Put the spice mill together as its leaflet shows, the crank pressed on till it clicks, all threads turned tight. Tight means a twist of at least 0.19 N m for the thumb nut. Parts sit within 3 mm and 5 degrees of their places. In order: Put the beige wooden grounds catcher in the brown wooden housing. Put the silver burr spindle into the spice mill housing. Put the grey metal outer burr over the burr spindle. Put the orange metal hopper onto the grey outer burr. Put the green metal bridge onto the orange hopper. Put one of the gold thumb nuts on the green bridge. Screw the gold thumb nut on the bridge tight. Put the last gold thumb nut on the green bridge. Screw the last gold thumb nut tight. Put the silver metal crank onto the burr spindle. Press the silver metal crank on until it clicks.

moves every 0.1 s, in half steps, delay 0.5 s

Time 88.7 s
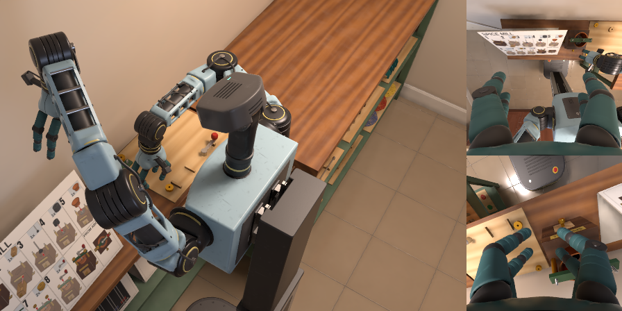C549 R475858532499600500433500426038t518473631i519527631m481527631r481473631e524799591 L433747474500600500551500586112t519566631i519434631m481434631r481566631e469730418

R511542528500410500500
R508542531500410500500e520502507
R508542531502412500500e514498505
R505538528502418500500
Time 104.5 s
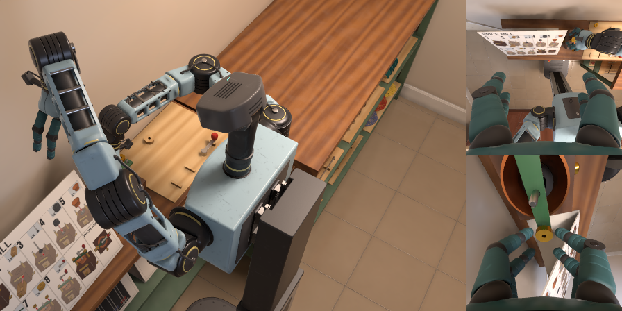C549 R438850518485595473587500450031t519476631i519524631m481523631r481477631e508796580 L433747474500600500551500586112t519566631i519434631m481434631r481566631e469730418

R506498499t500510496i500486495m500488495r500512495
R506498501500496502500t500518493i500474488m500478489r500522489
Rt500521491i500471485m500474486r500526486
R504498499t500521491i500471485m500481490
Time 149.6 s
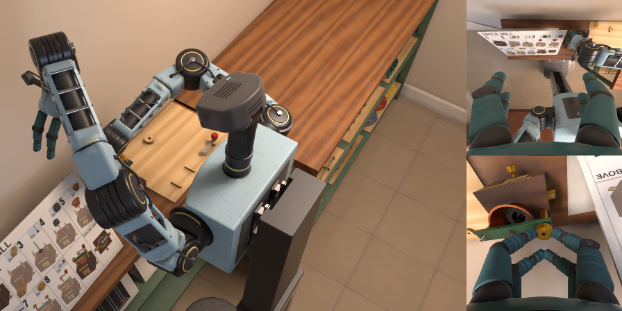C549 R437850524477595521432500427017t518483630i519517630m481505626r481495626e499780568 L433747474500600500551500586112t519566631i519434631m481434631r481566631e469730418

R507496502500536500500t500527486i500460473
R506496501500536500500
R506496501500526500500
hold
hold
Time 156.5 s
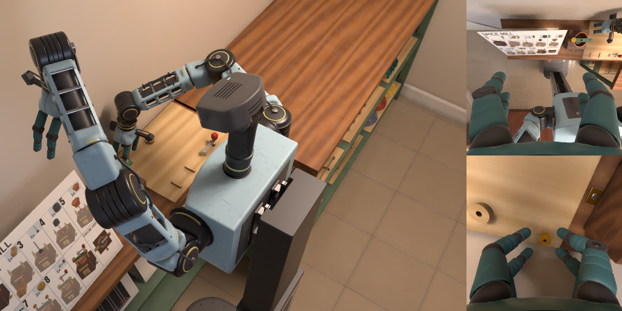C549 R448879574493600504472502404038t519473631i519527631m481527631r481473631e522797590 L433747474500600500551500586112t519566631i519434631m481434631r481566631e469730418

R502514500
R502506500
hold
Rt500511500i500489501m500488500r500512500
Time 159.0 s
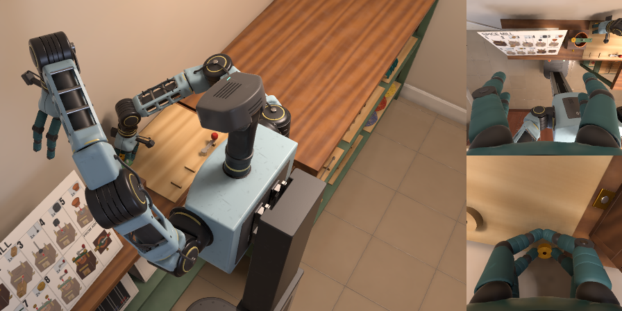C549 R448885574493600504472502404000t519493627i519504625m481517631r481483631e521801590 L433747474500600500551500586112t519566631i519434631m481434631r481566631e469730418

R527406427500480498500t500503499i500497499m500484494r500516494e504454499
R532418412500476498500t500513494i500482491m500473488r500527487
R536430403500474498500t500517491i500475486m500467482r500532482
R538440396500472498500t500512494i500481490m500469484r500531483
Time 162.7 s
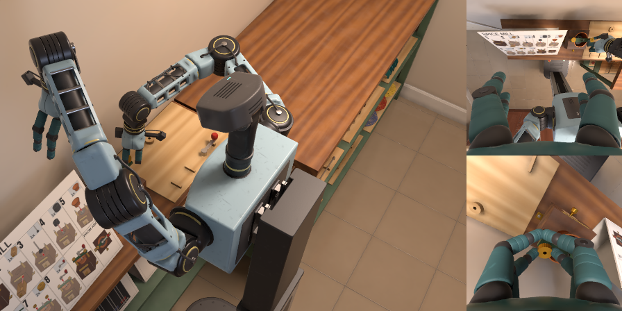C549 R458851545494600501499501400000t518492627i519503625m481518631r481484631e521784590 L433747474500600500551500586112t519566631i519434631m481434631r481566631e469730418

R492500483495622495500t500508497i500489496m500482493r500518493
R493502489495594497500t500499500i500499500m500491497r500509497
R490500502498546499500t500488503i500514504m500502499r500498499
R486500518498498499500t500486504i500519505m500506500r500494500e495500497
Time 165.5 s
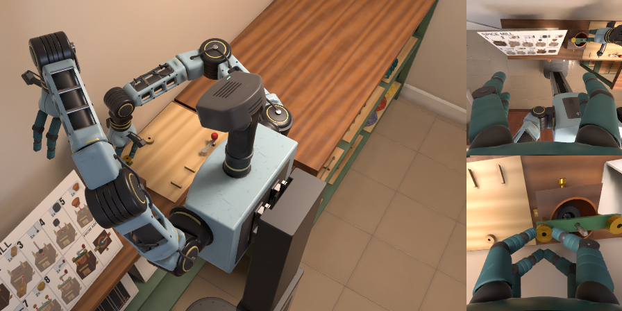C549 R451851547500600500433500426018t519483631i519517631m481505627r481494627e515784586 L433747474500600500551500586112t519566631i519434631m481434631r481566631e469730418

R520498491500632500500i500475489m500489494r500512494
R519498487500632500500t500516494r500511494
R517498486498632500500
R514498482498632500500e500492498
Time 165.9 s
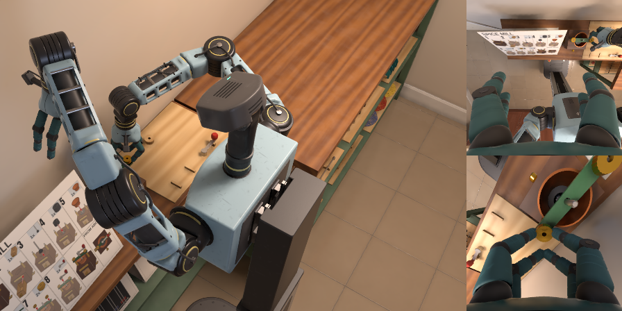C549 R454851549500600500400500506018t518483631i519517631m481505627r481494627e519783588 L433747474500600500551500586112t519566631i519434631m481434631r481566631e469730418

R510498481498632500500e494486493
R507498480500632500500i500476489m500490495r500510495
R503498479500632500500
R499498480500628500500t500511496i500482493m500493496r500507496
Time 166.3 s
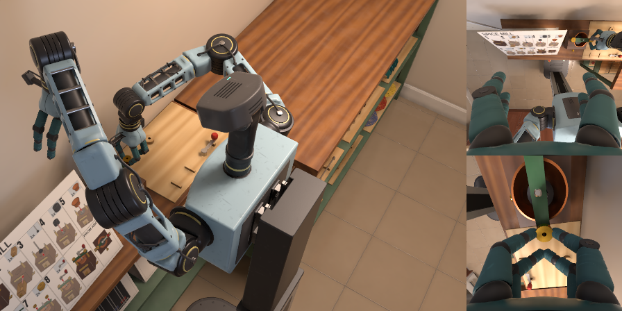C549 R457851547500600500435499576018t518483631i519517631m481505627r481494627e520782589 L433747474500600500551500586112t519566631i519434631m481434631r481566631e469730418

R498498484498606500500t500504499i500494498m500497499r500503499
R497498488498570500500t500499500i500501500m500501500r500499500e490494492
R502498500500498500500t500497500i500503500m500503500r500497500e497494497
R506498509500430500500t500495500i500505500m500505500r500495500
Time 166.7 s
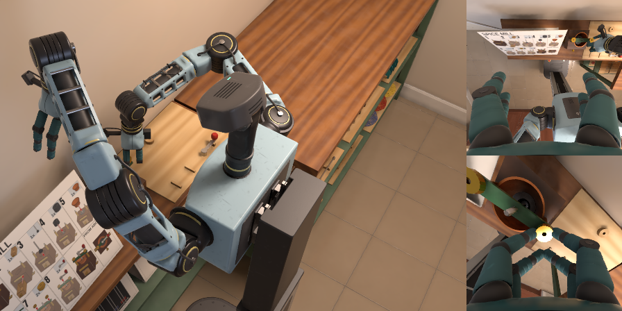C549 R458851544500600501508499600018t518483631i519517631m481505627r481494627e519780588 L433747474500600500551500586112t519566631i519434631m481434631r481566631e469730418

R508500517500382500500t500493500i500506500m500512502r500489502
R505500519500366500500t501496500m500513503r500488503
R499500523500362500500i500501500m500512503r500489503e508512508
R495500522500362500500m500508502e505506505
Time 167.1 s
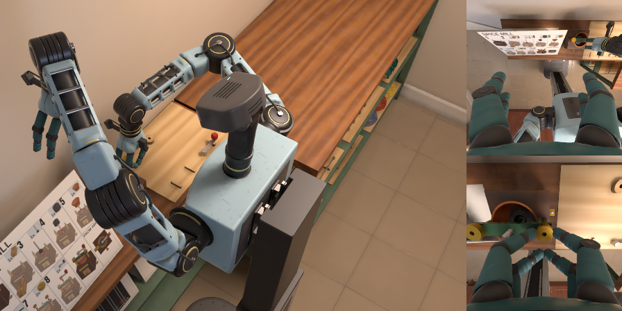C549 R458851542500600500551500586022t518481631i519520631m481507628r481492628e518779587 L433747474500600500551500586112t519566631i519434631m481434631r481566631e469730418

R492500518500362500500m500505501r500496501e500508502
R489498513500362500500e498510500
R486498512500364502500e493510498
R483498508500362502500r500499500e491510496
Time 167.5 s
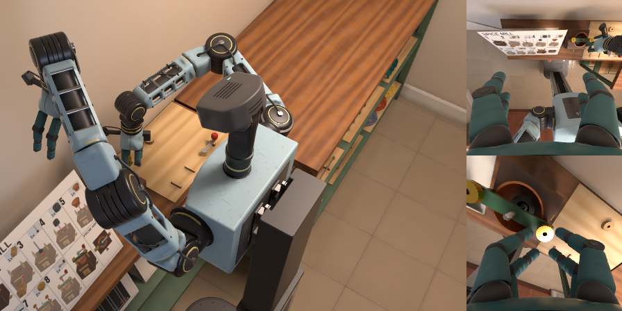C549 R458851545500600500479500598033t519476631i519525631m481518630r481481630e520781588 L433747474500600500551500586112t519566631i519434631m481434631r481566631e469730418

R483500504500362502500e488506493
R481500498500362500500
R480498495502364500500
R482498492502364500500
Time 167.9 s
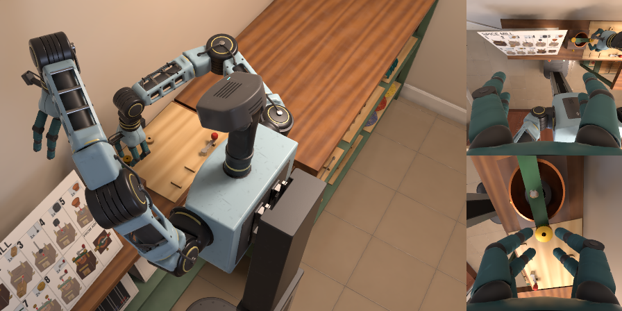C549 R456851548500600500414500551032t519476631i519524631m481523631r481478631e520782589 L433747474500600500551500586112t519566631i519434631m481434631r481566631e469730418

R485498487500362502500e483508490
R488500484500362500500t500505500i500494500m500496500r500504500e485502489
R491498482500362502500
R495500481500370500500t500505500m500496500r500504500
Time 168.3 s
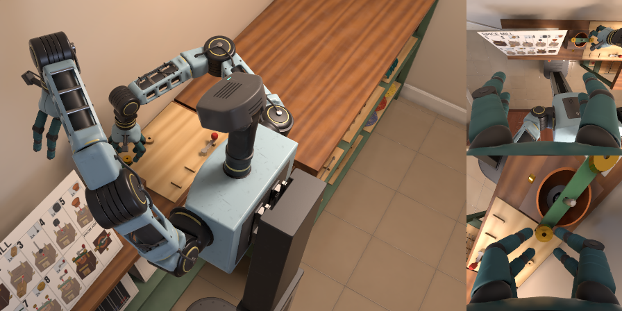C549 R453851549500600500404500471032t519476631i519524631m481523631r481477631e517784587 L433747474500600500551500586112t519566631i519434631m481434631r481566631e469730418

R499500486500408500500t500505500i500494500m500496500r500504500
Rt499500500i500499499m500496500r500504500
Rm500496500r500504500
Rt500505498i500492497m500495498r500505498
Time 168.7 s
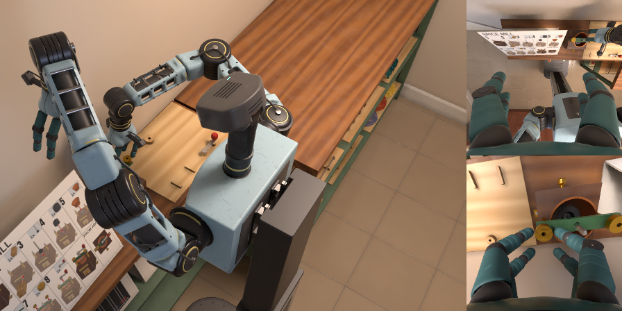C549 R450851546500600500457500410025t519479631i519520631m481521631r481479631e515785585 L433747474500600500551500586112t519566631i519434631m481434631r481566631e469730418

R502498500t500514495i500479492m500485493r500515493
R502498500500506502500t500521491i500469485m500475487r500525487
R503498505500544502500t500522490i500467483m500475486r500525486
R507498513500586500500m500483490r500517490e507490504
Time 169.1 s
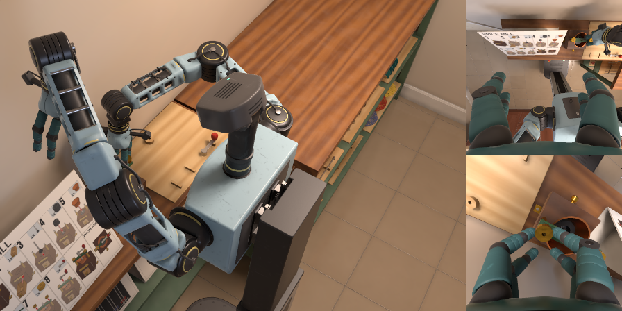C549 R449851545500600500496500400023t518480631i519520631m481517631r481483631e514786585 L433747474500600500551500586112t519566631i519434631m481434631r481566631e469730418

R510498516500618500500r500516491
R513498518500628500500m500484491
R516498515500632500500
R519498512500632500500e515490509
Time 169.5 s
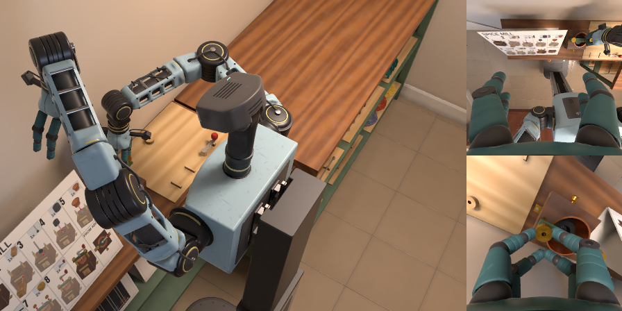C549 R449851545500600500489500401018t518482630i519517631m481505626r481495626e514786585 L433747474500600500551500586112t519566631i519434631m481434631r481566631e469730418

R520498507500632500500
R521498503500632500500
R522498499498632500500
R524498496498632500500e512494507
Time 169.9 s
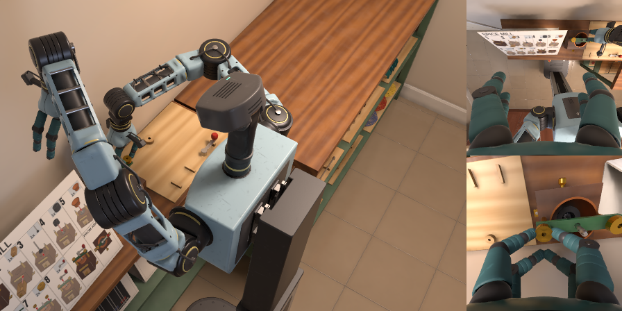C549 R451852548500600500426500433018t518482630i519517631m481505626r481495626e516785587 L433747474500600500551500586112t519566631i519434631m481434631r481566631e469730418

R520498491498632500500e509488504
R519498487500632498500e502490500
R517498484500632498500e500490498
R514498482500632498500e497492497
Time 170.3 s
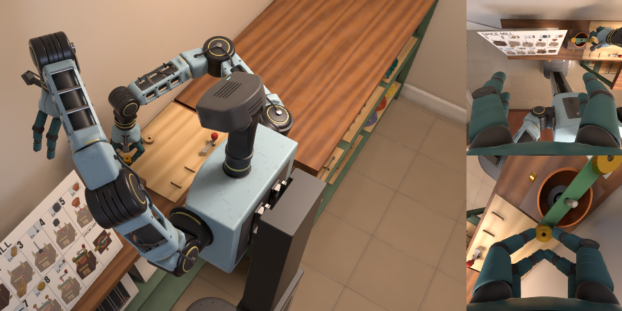C549 R454852549500600500400499507018t518483630i519517631m481505626r481495626e519784588 L433747474500600500551500586112t519566631i519434631m481434631r481566631e469730418

R509498479500632500500e495490495
R507498478500632500500e492492494
R503498479500632500500e490492492
R499498480498628500500t500516494i499475488m500487493r500513493e487490489
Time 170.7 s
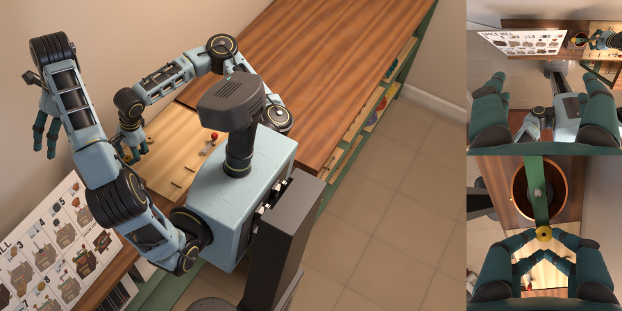C549 R457852548500600500428500569018t518483630i519517631m481505626r481495626e520782589 L433747474500600500551500586112t519566631i519434631m481434631r481566631e469730418

R498498482500604500500t500505498i500491497m500496498r500504498e489490490
R497498488500568500500t500499500i500501500m500501500r500499500e492496494
R502498500500498500500t500497500i500503500m500503500r500497500e500506502
R506498509500430500500t500495500i500504500m500504500r500496500e508510508
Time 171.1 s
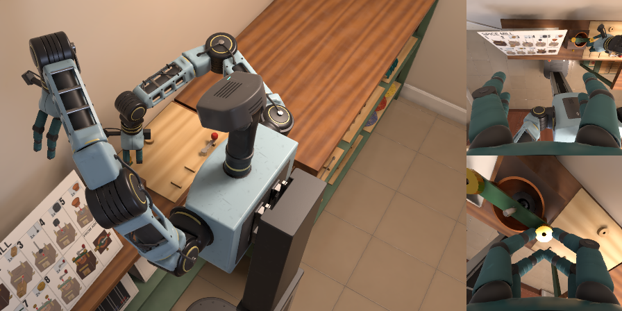C549 R458852544500600500509500600018t518483630i519517631m481505626r481495626e519780588 L433747474500600500551500586112t519566631i519434631m481434631r481566631e469730418

R506498517500384502500e513510511
R505498519500366502500t500499500m500504501r500496501e513506509
R501500520500362500500t500500501i500502500m500509503r500491503
R497500519500362500500t500500501m500511504r500489504
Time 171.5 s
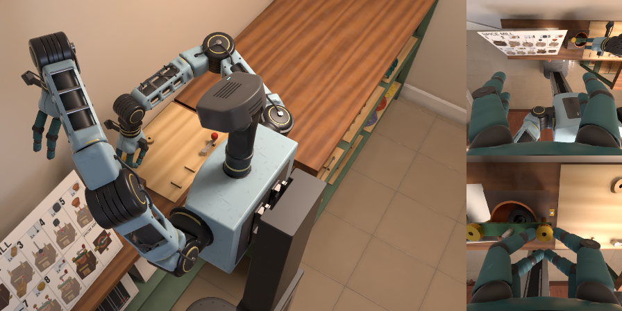C549 R458852542500600500552500585022t518481630i519519631m481507627r481493627e517779586 L433747474500600500551500586112t519566631i519434631m481434631r481566631e469730418

R492500518500362500500m500510503r500490503
R487500515500362500500t500499500m500507502r500493502e498510500
R485498514500362500500m500505501r500496501e493508498
R483498508500362500500r500497501e488502493
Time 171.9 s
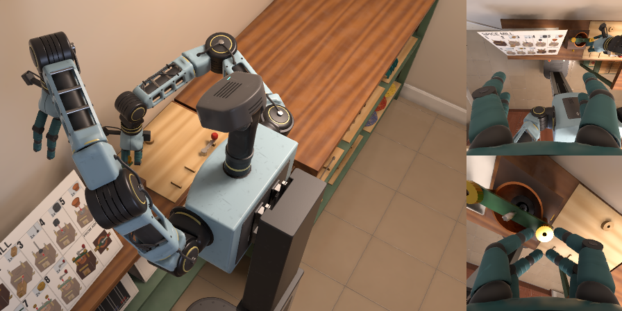C549 R458851545500600500480500598028t518478630i519522631m481512627r481488627e520780588 L433747474500600500551500586112t519566631i519434631m481434631r481566631e469730418

R483498504500362500500
R481500498500362502500
R482500494500362502500
R484498492500362502500e483508490
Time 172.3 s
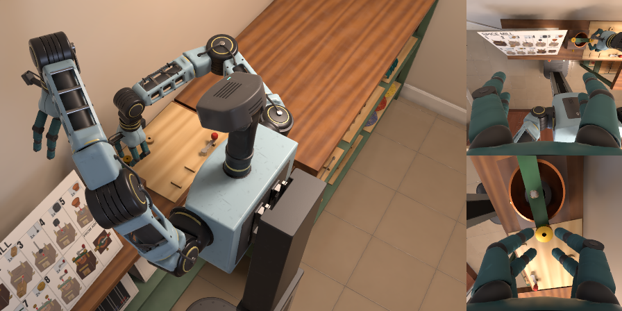C549 R456851548500600500414500551030t518477631i519523631m481521630r481478630e520783589 L433747474500600500551500586112t519566631i519434631m481434631r481566631e469730418

R485500487502364500500e480504486
R486498485502364501500t500505500i500495500m500496500r500505500e480504486
R491498482500364502500e483504488
R495498481500370500500t500505500i500495500m500496500r500505500
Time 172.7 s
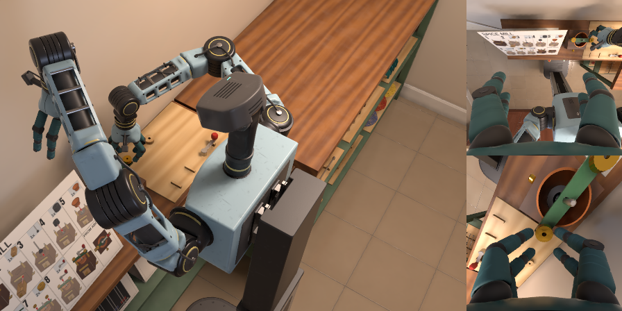C549 R453851548500600500404500471030t518477631i519523631m481523631r481477631e518784588 L433747474500600500551500586112t519566631i519434631m481434631r481566631e469730418

R499500486500408500500t500505500i500494500m500496500r500505500
R500500492500452500500t501500500m500496500r500504500
Rt500499500i500499500m500496501
Rt500505498i500492497m500495498r500505498
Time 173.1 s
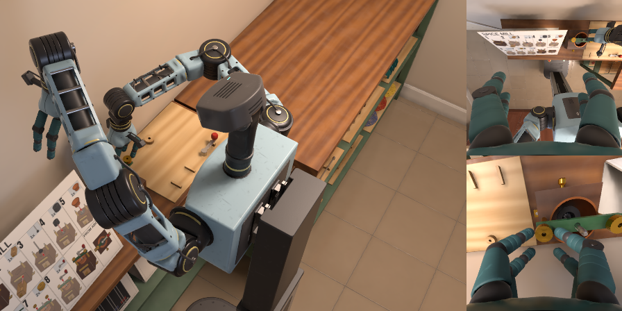C549 R450851546500600500457500410025t518480631i519521631m481521631r481480631e515785586 L433747474500600500551500586112t519566631i519434631m481434631r481566631e469730418

Rt500515495i500481492m500485494r500516493
Rt500522491i500471485m500475486r500526486
Rt500523490i500468483m500475486r500526485
Rm500482490r500518490
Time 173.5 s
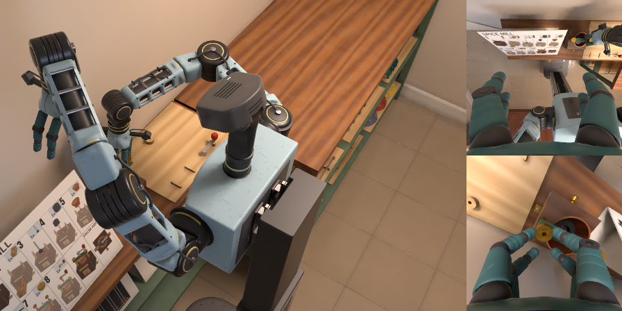C549 R449851544500600500496500400022t519480632i519519632m481517631r481484631e514786585 L433747474500600500551500586112t519566631i519434631m481434631r481566631e469730418

R504498499t500520491i500470484m500484491r500516491
Rt500520492i500471485m500485492r500515492
Rt500519492i500471486m500486492r500514492
Ri500472486
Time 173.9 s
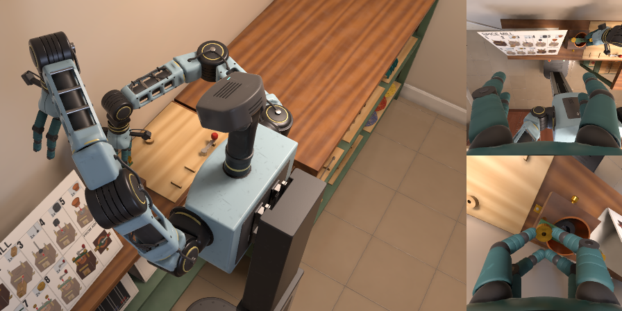C549 R449852545500600500496500400018t519483631i519517631m481506627r481496626e514786585 L433747474500600500551500586112t519566631i519434631m481434631r481566631e469730418

Rt500518493i500472487m500487493r500513493
hold
R505500503500524500500i500473487m500487494r500512493
R506500509500566500500m500488494
R508500515500604500500t500517493i501474488r500512494e507494504
R513500518500624500500
R516498515500630500500
R518498514500632500500
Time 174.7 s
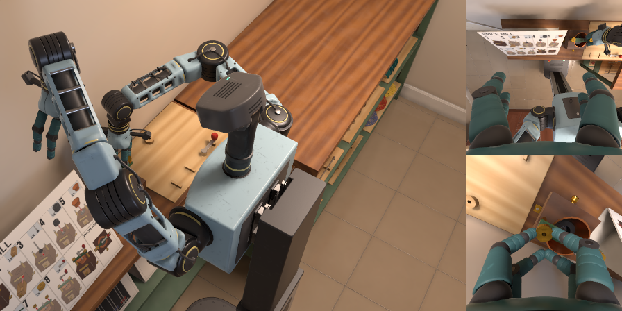C549 R449851545500600500495500400018t519483631i519517631m481506627r481496627e514786585 L433747474500600500551500586112t519566631i519434631m481434631r481566631e469730418

R521500509500632500500t500516494i501475488m500489494r500511494e512490507
R522500507500632500500
R523498503500632500500i501475489m500489495
R522498499500632500500i501475489
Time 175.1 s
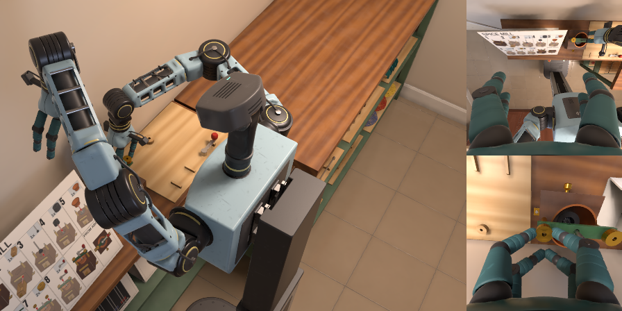C549 R450852547500600500448500415018t518483631i519517631m481507627r481495627e515785586 L433747474500600500551500586112t519566631i519434631m481434631r481566631e469730418

R521500495500632500500i501475489r500510495e507490502
R520500491500632500500t500515494i501475489m500490495
R519500487500632500500
R517498484498632499500i501476489r500509495
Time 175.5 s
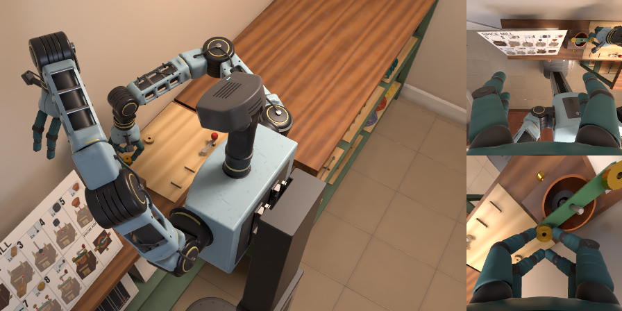C549 R453852549500600500401500487018t518483631i519518631m481507627r481495627e519783588 L433747474500600500551500586112t519566631i519434631m481434631r481566631e469730418

R512500483498632499500e497490497
R510500481498632500500
R505500480500632500500
R501500479500632500500
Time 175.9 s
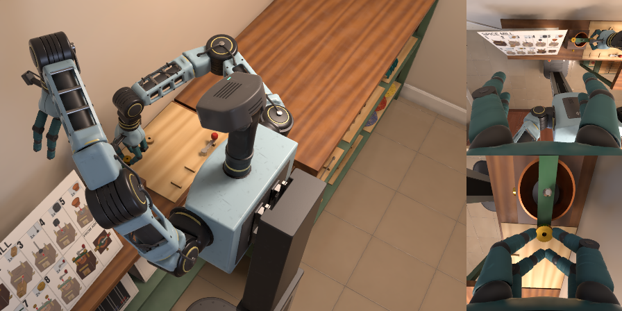C549 R457852548499600500421499562018t518483631i519518631m481507627r481495627e520782589 L433747474500600500551500586112t519566631i519434631m481434631r481566631e469730418

R500500482500616498500t500507498i500488496m500495498r500505498
R499498486500592500500t500499500i500499500m500501500r500501500e487490489
R501498496500534500500t500498500i500502500m500502500r500498500
R505500505500462500500t500496500i500504500m500504500r500496500
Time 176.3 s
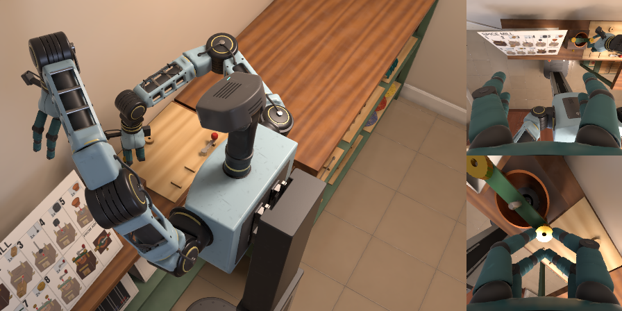C549 R458852545499600500489500599018t518483631i519517631m481507627r481495627e520780588 L433747474500600500551500586112t519566631i519434631m481434631r481566631e469730418

R508500515500402500500t500494499i500506499m500509501r500488501
R507500519500372500500t501494500i500506499m500511502r500487502
R501498522500364500500t501497500i500503500m500511503r500487503e510506508
R497500521500364500500t501500500m500508502r500491502e508506506
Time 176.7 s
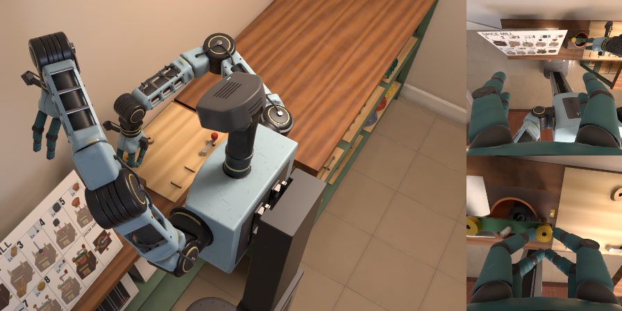C549 R458852542500600500551500586020t518482631i519518631m481508628r481495628e518779587 L432747474500600500551500586112t519566631i519434631m481434631r481566631e469730418

R494498518500362500500t500501500i500499500e503506503
R491500515500362500500m500503501r500497501e500508502
R487498514500362500500r500498501
R484498510500362500500
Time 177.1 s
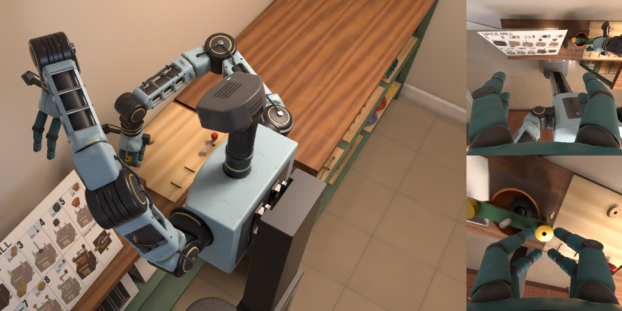C549 R459852544500600500500500600032t518476631i519524631m481516629r481484629e520781588 L433747474500600500551500586112t519566631i519434631m481434631r481566631e469730418

R483498506500362500500m500501500
R482500502500362502500e485506491
R481500497500362502500
R482500494500362502500
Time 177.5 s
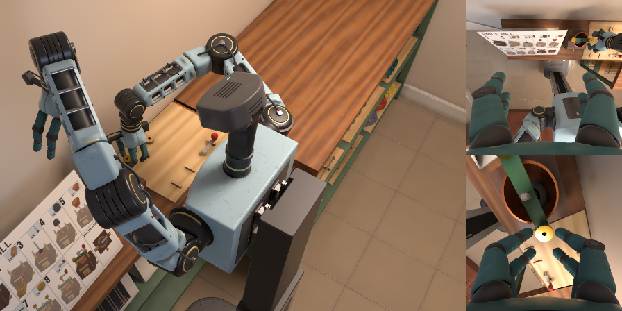C549 R457852548500600500426500568032t519476631i519524631m481522631r481478631e520782589 L433747474500600500551500586112t519566631i519434631m481434631r481566631e469730418

R483498490500364500500
R486498487500364500500e481508488
R489498482500362500500t500509500i500495500m500495500r500505500e483502488
R493500479500362502500e485502489
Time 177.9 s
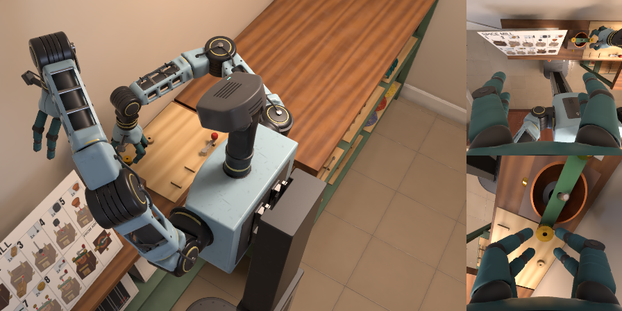C549 R454852549500600500400500491031t518476631i519524631m481523631r481477631e518784588 L433747474500600500551500586112t519566631i519434631m481434631r481566631e469730418

R496500483500386502500t500504500r500505500e487504491
R499498488500432502500t500499500i500496500m500495500r500505500
Ri500501500m500495500r500505500
R501500498t500509497i500489496m500490496r500511496
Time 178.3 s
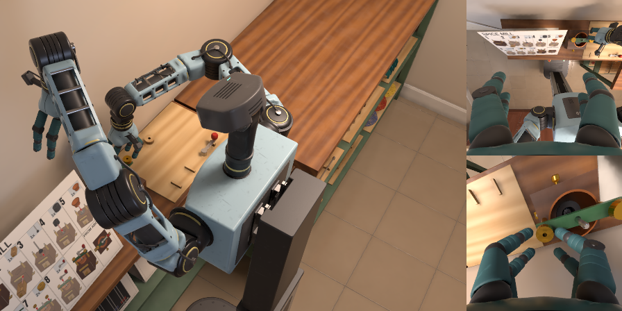C549 R451851547500600500439500421031t518476631i519524631m481523631r481477631e515785586 L433747474500600500551500586112t519566631i519434631m481434631r481566631e469730418

Rt500518494i500478491m500480491r500521491
R502500500500500500500t500523490i500468484m500473485r500527484
Rm500479488r500521488
Rt500521491i500468484m500482490
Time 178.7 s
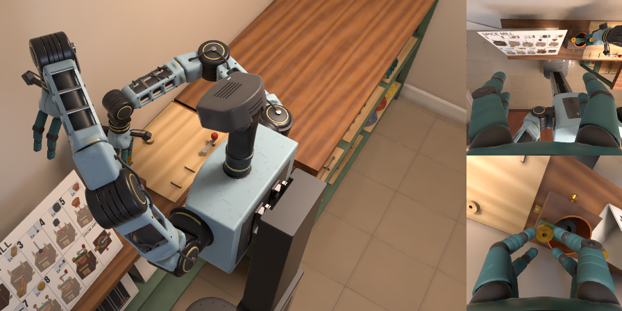C549 R450852545500600500495500400023t519480631i519520631m481518631r481482631e514786585 L433747474500600500551500586112t519566631i519434631m481434631r481566631e469730418

R500498502500524500500r500517490
R502498508500566500500
R505498513500604500500
R508498517500626500500e510492506
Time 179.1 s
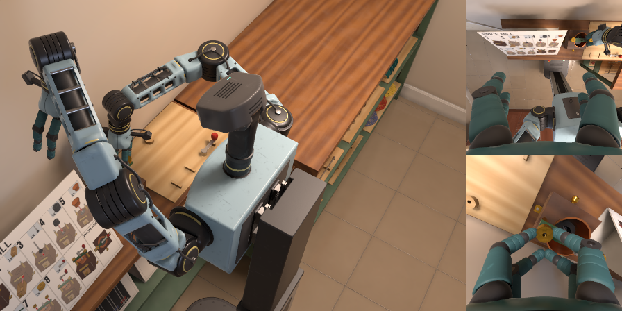C549 R450852545500600500496500400019t519483630i519518631m481506626r481495626e514786585 L433747474500600500551500586112t519566631i519434631m481434631r481566631e469730418

R512498516500632500500i500470485m500484490e512488507
R514498515500634500500
R517498512500634500500t499520492m500484491r500516491
R519498510500634500500
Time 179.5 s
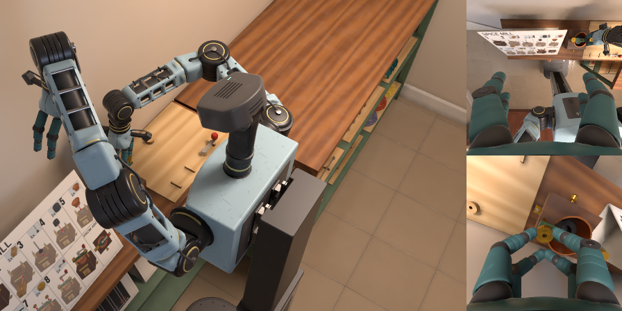C549 R450852546500600500475500403018t519483630i519518630m481505627r481495627e515786586 L433747474500600500551500586112t519566631i519434631m481434631r481566631e469730418

R520498505500634500500i500471486m500485491e512494507
R521498503500634500500e512486505
R522498499500634500500t500519492i500473487m500486492r500514492
R521498495500634500500t500518492
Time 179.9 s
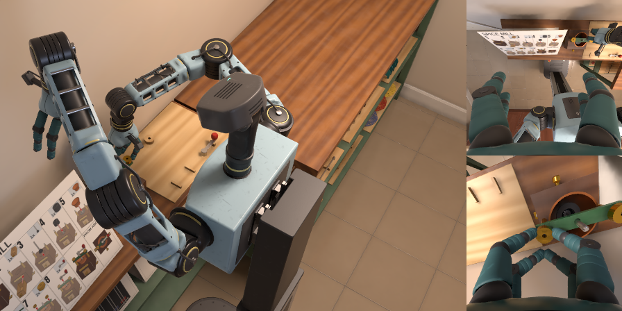C549 R452852548500600500414500448018t519484630i519518630m481505627r481495627e517784587 L433747474500600500551500586112t519566631i519434631m481434631r481566631e469730418

R520500491500634500500t500517493i500474488m500487493r500513493
R518500489500634500500e502490500
R515498486500634500500e497488497
R513498485500634500500m500488493e495490495
